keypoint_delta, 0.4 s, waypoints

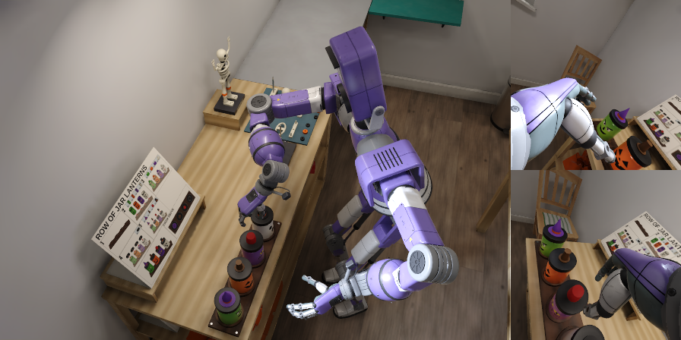R -85 1315 862, 0 100 -1, -91 0 -42, 33, tips 15 14 124, 15 79 125, 6 44 74, -10 40 66. L 62 1337 598, -82 37 44, 47 0 88, 96, tips 15 9 124, 21 -103 125, 4 -103 125, -12 -103 121. Base. Camera 1552, -4 77 64, 100 6 0

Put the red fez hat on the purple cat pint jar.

R528423558504500506496500501t500500500i500501500m500500500r500500500 L501499502496500497500501495t500500500m500500501r500501501 B500500500
